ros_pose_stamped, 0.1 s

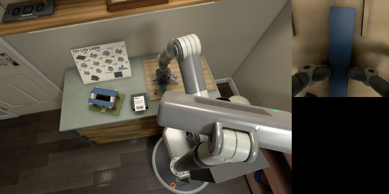R 583 22 27, 0 0 -100, -18 -98 0, 28, tips 0 -28 158, 30 113 167, 0 23 160, -30 113 166. Base. Camera -70 266 1137, 45 -6 -89, -27 -96 -7
pose: {position: {x: 0.5830, y: 0.0222, z: 0.0267}, orientation: {x: 0.996, y: -0.088, z: -0.002, w: 0.000}}
gripper: {position: 0.0278}
thumb: {thumb_x: 0.0000, thumb_y: -0.0284, thumb_z: 0.1578}
index: {index_x: 0.0303, index_y: 0.1130, index_z: 0.1667}
middle: {middle_x: 0.0000, middle_y: 0.0228, middle_z: 0.1601}
ring: {ring_x: -0.0303, ring_y: 0.1134, ring_z: 0.1661}
base: {forward: 0.0000, left: 0.0000, turn_left: 0.000}

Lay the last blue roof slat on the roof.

pose: {position: {x: 0.5835, y: 0.0220, z: 0.0272}, orientation: {x: 0.996, y: -0.088, z: -0.002, w: 0.000}}
gripper: {position: 0.0132}
thumb: {thumb_x: 0.0000, thumb_y: -0.0209, thumb_z: 0.1554}
index: {index_x: 0.0303, index_y: 0.1165, index_z: 0.1637}
middle: {middle_x: 0.0000, middle_y: 0.0113, middle_z: 0.1551}
ring: {ring_x: -0.0303, ring_y: 0.1110, ring_z: 0.1674}
